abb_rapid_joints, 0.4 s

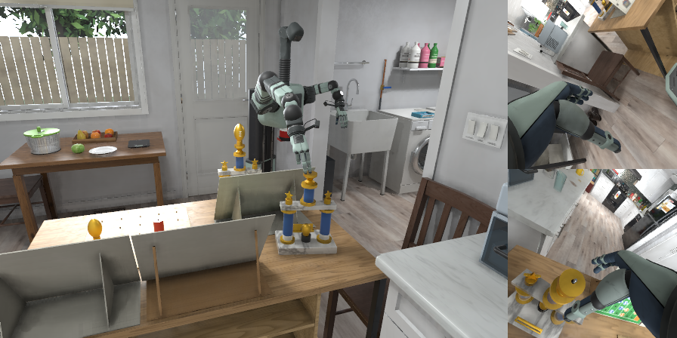R joints 132 39 -5 58 19 -24 -2, 595 -593 1114, 16 12 -98, 64 -77 1, 81, tips 12 -10 103, 19 89 104, 4 78 106, -8 34 55. L joints 98 132 100 136 72 -27 -117, 218 400 1048, 0 1 -100, -77 64 0, 81, tips 13 10 103, 18 -89 104, 3 -90 105, -11 -90 102. Torso joints 811. Base. Camera 1177 -1547 1507, -62 71 -34, 75 66 1
T_ROB_R: MoveAbsJ [132.5,39.2,-4.7,57.6,19.3,-24.0,-2.0], vmax, fine, tool0;
T_ROB_R: g_MoveTo 80.6;
T_ROB_R: Set_thumb [12.5,-10.0,103.4];
T_ROB_R: Set_index [19.4,89.0,104.3];
T_ROB_R: Set_middle [4.4,77.8,106.0];
T_ROB_R: Set_ring [-8.3,33.8,55.0];
T_ROB_L: MoveAbsJ [98.1,132.2,100.0,135.8,72.3,-27.4,-117.3], vmax, fine, tool0;
T_ROB_L: g_MoveTo 80.6;
T_ROB_L: Set_thumb [12.6,10.3,103.3];
T_ROB_L: Set_index [17.7,-89.0,104.3];
T_ROB_L: Set_middle [3.4,-89.5,105.3];
T_ROB_L: Set_ring [-10.5,-90.1,102.1];
Set_torso [811.2];
Set_base [0.0,0.0,0.0];

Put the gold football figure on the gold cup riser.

T_ROB_R: MoveAbsJ [133.6,39.5,-5.5,58.0,19.7,-24.1,-2.4], vmax, fine, tool0;
T_ROB_R: g_MoveTo 77.8;
T_ROB_R: Set_thumb [12.5,-2.8,104.2];
T_ROB_R: Set_index [19.7,86.5,104.9];
T_ROB_R: Set_middle [5.0,82.2,105.4];
T_ROB_R: Set_ring [-8.3,33.6,54.2];
T_ROB_L: MoveAbsJ [98.1,132.2,100.0,135.8,72.3,-27.4,-117.4], vmax, fine, tool0;
Set_base [-0.1,0.0,0.0];
